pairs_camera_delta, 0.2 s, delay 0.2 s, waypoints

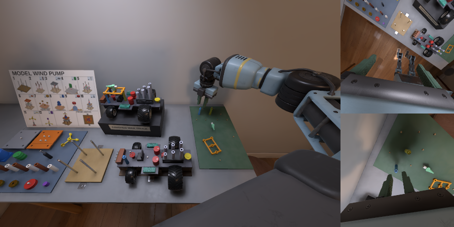R 176 -54 674, 0 71 70, 71 49 -50, 26. L -298 -7 106, 0 71 71, 94 -24 24, 110. Base. Head -20 45. Camera 534, 0 -71 -71

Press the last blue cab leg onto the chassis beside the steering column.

R: position x=+1 y=+1 z=+7 rotation rx=+0.7 ry=-0.4 rz=-0.4 | L: position x=+0 y=+0 z=+0 | base forward=+0 left=+0 turn_left=+0.0 | head pan=+0.2 tilt=-0.7
